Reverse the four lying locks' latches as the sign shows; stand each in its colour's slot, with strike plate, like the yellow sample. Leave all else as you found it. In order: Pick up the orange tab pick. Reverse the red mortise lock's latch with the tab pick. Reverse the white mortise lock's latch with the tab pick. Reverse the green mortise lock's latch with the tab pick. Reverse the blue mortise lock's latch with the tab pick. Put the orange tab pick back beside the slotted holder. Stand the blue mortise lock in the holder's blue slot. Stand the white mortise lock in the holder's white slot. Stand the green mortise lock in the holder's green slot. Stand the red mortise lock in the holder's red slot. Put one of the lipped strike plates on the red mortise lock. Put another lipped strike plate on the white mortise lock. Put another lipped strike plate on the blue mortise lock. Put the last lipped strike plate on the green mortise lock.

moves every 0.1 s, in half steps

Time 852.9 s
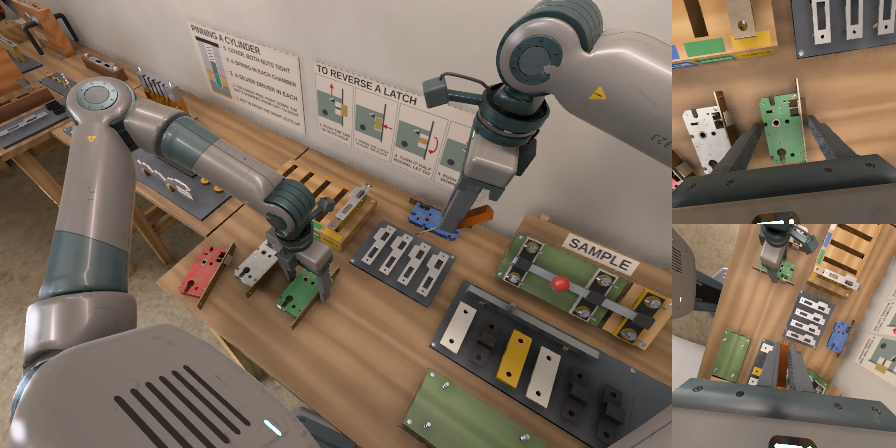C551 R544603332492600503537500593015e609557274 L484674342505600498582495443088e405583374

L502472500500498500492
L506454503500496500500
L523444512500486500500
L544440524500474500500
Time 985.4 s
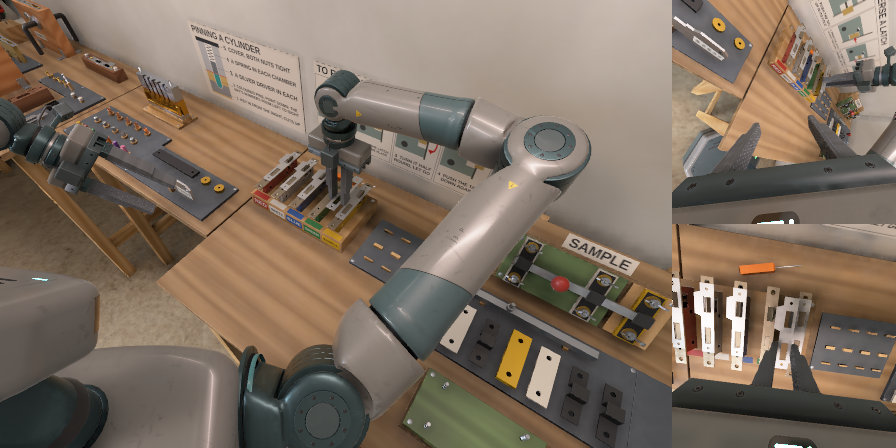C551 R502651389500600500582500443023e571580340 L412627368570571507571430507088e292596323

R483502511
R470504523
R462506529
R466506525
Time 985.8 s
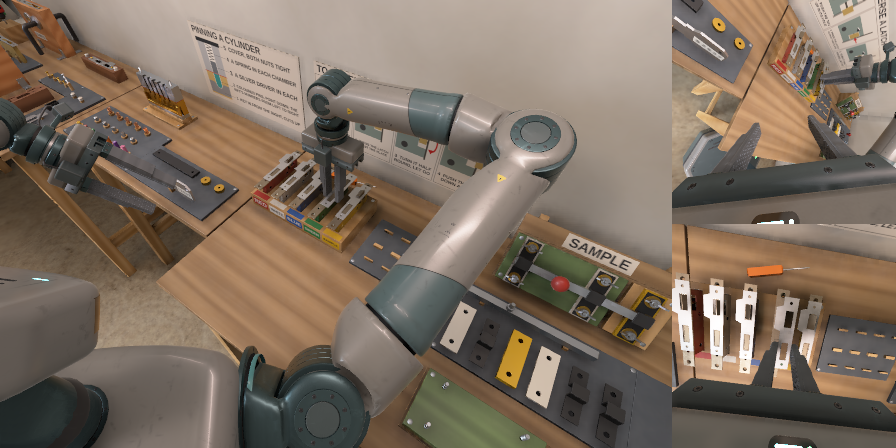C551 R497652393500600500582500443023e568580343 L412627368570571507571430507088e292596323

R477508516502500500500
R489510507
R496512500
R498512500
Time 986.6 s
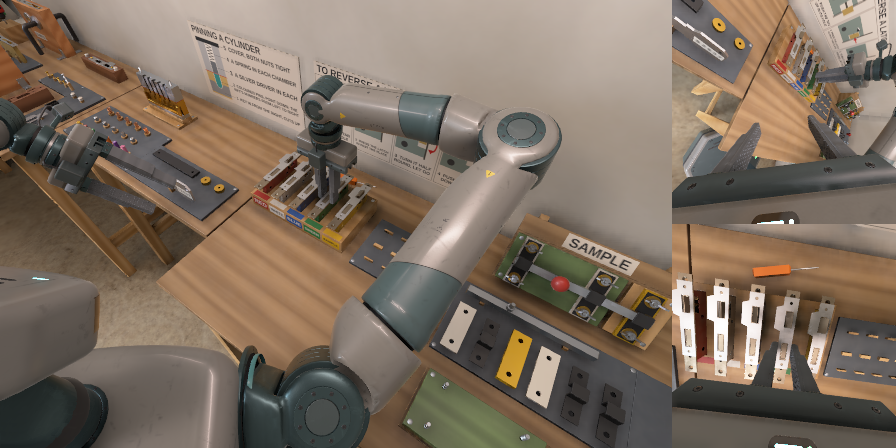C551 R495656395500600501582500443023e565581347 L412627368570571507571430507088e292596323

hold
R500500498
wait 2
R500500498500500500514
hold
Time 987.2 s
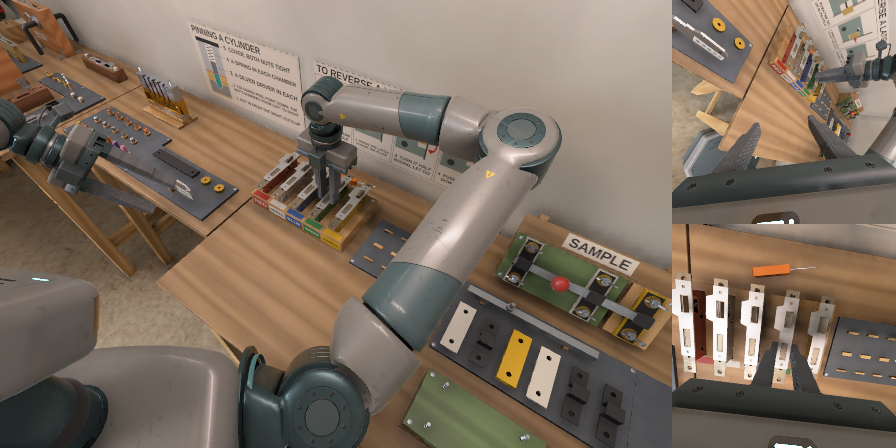C551 R495656395500600501582500443036e565581347 L412627368570571507571430507088e292596323

hold
hold
R500494498500500500523
R500486498
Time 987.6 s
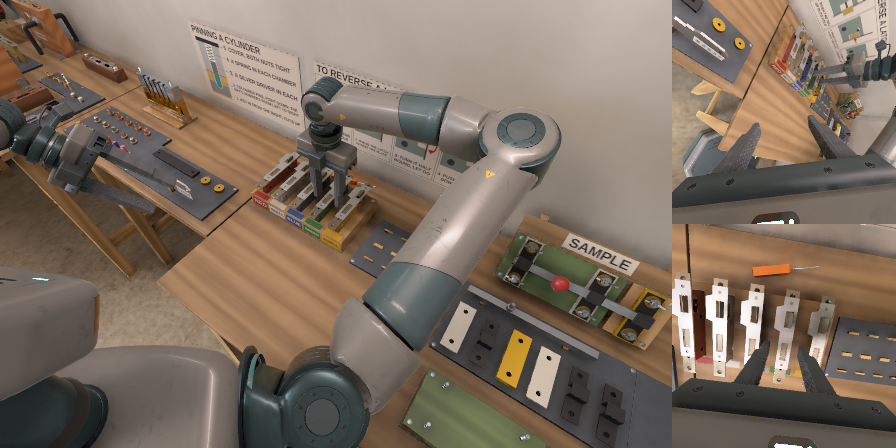C551 R495656395500600501582500443052e565581347 L412627368570571507571430507088e292596323

R500470494
R501450488
R502430476
R503412462e506460473
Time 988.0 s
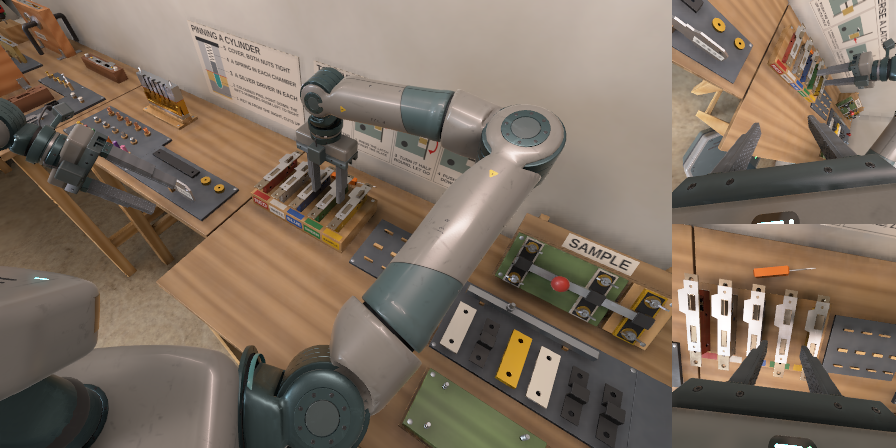C551 R495650393500600501582500443060e565579345 L412627368570571507571430507088e292596323

R504404448e509456465
R505406441
R506420445
R505440457
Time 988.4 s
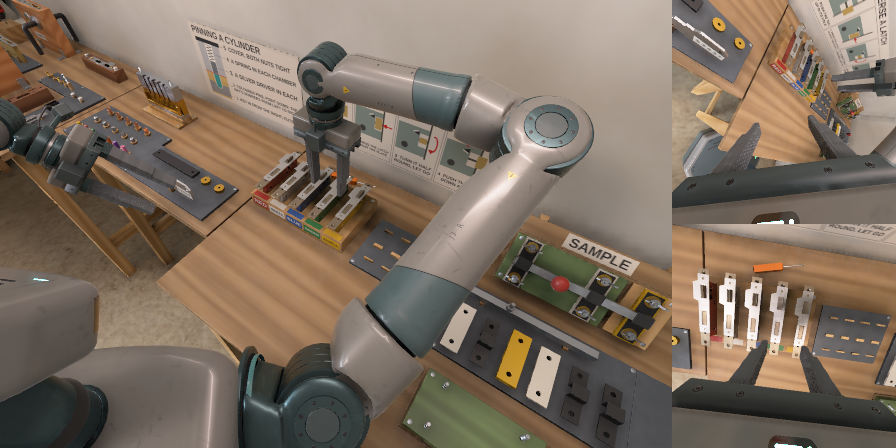C551 R496636385500600501582501443060e568572339 L412627368570571507571430507088e292596323

R504462472
hold
hold
hold
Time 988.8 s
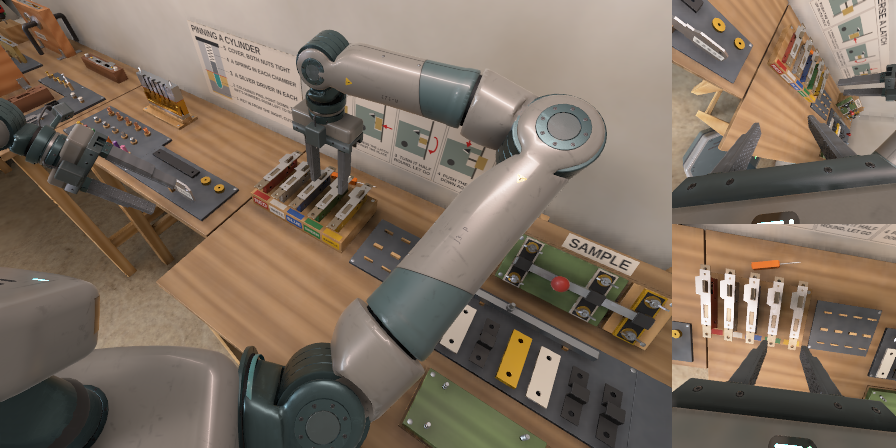C551 R496631382500600501582500443060e568571337 L412627368570571507571430507088e292596323

hold
hold
hold
hold
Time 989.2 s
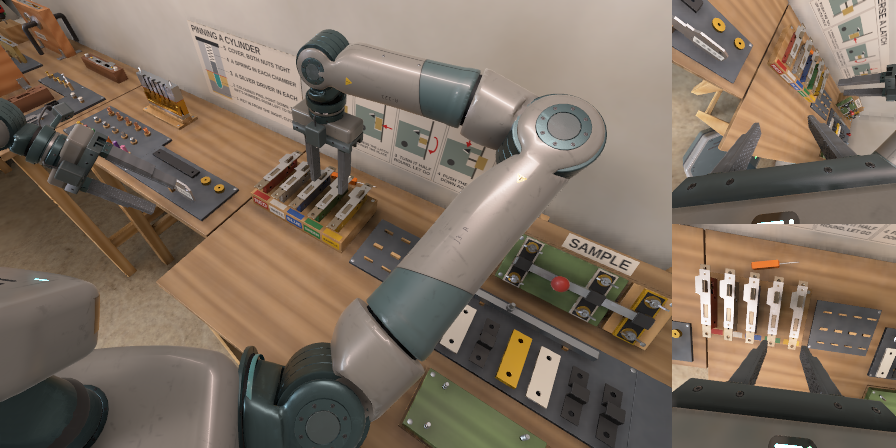C551 R496631382500600501582500443060e568570337 L412627368570571507571430507088e292596323

hold
hold
hold
hold
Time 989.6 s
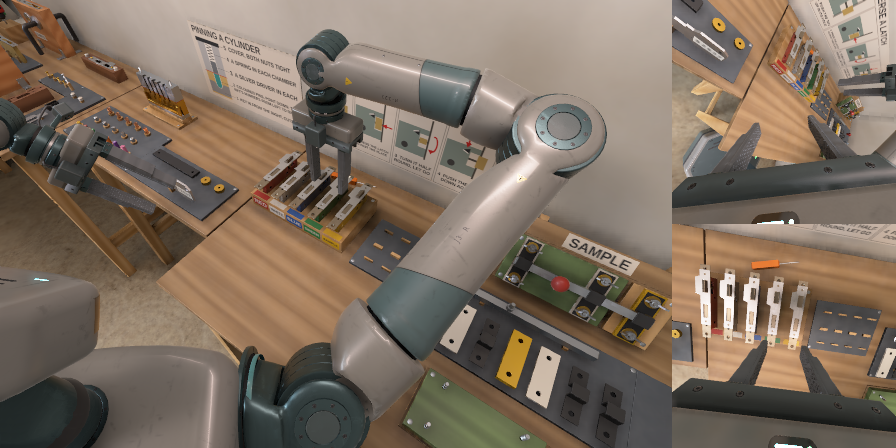C551 R496631382500600501582500443060e568570337 L412627368570571507571430507088e292596323

done
